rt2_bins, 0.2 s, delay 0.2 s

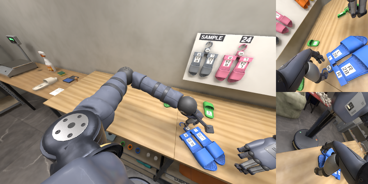R 500 -155 77, 3 10 -99, -94 33 0, 61, tips 15 8 124, 23 85 125, 6 85 125, -10 40 66, -21 39 60. L 515 77 65, 1 4 -100, -94 33 0, 38, tips 15 -20 124, 24 -74 125, 6 -74 125, -10 -40 66, -21 -39 60. Base. Head 48 40. Camera 107 63 538, 51 57 -64, 74 -67 0

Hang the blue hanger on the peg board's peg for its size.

0 128 128 128 128 128 128 91 128 128 128 128 128 128 128 128 128 128 128 128 128 128 128 128 128 122 128 128 128 153 128 128 128 128 128 128 128 128 128 128 128 128 128 128 128 128 128 128 128 128
